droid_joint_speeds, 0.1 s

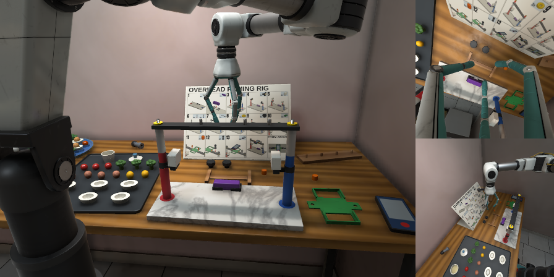R joints 70 60 -74 95 -100 89 -51, 508 -299 988, -1 0 -100, -10 -99 0, 58, tips 0 -36 199, 31 18 200, -30 18 200. Torso joints 473. Base. Camera -346 -366 1253, 92 15 -35, 14 -99 -5

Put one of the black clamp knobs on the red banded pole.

[-0.16, -0.43, -0.18, -0.31, -0.23, -0.22, -0.82, 0.67, 0.000, 0.000, 0.000, 0.000, 0.000, 0.000, 0.000, 0.000, 0.000, 0.000, 0.000, 0.000, 0.00]
